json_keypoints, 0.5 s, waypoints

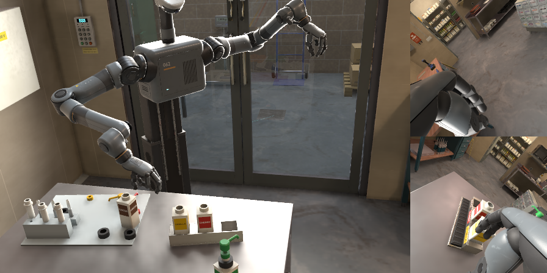R 452 -386 1066, 0 1 -100, 78 63 1, 74, tips 16 1 124, 28 91 125, 6 92 125, -13 40 66. L 426 538 1379, 0 0 -100, -90 -44 0, 5, tips 17 -36 124, 24 -57 125, 6 -57 125, -13 -40 67. Base. Camera 1709 -929 1906, -76 49 -43, 57 82 -7
{"right": {"points": [451.8, -387.1, 1186.1, 415.1, -415.4, 1065.9, 488.4, -356.6, 1066.3], "thumb": [16.4, 1.3, 123.8], "index": [27.6, 91.4, 124.9], "middle": [5.6, 92.2, 124.9], "ring": [-13.1, 39.9, 66.2]}, "left": {"points": [426.7, 538.0, 1499.2, 415.1, 532.6, 1379.2, 437.5, 543.5, 1379.2], "thumb": [17.1, -36.0, 123.6], "index": [24.4, -57.4, 124.9], "middle": [5.6, -57.3, 124.7], "ring": [-13.1, -40.3, 66.7]}, "base": [0.0, 0.0, 0.000]}

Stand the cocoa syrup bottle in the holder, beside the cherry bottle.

{"right": {"points": [378.4, -443.2, 1173.3, 336.6, -464.5, 1053.2, 419.1, -419.1, 1053.3], "thumb": [16.4, 0.8, 123.8], "index": [27.6, 91.6, 124.9], "middle": [5.6, 92.4, 125.0], "ring": [-13.2, 40.2, 65.9]}, "left": {"points": [427.1, 537.7, 1499.1, 415.5, 532.6, 1379.2, 437.8, 543.5, 1379.1], "thumb": [17.2, -36.0, 123.6], "index": [24.4, -56.9, 124.8], "middle": [5.6, -57.7, 124.9], "ring": [-13.1, -40.6, 67.0]}}
